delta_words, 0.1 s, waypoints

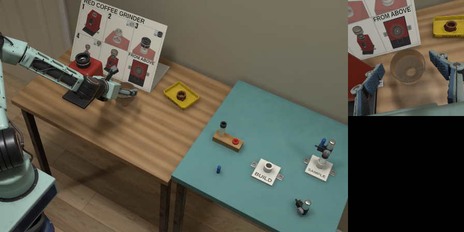R -154 1281 1248, 34 66 67, 89 -1 -45, 108. Base. Camera 2177, 3 76 65, 100 -4 0

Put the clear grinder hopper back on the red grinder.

R right 6 down 43 away 11 tipaway 0 close 2 B500500500
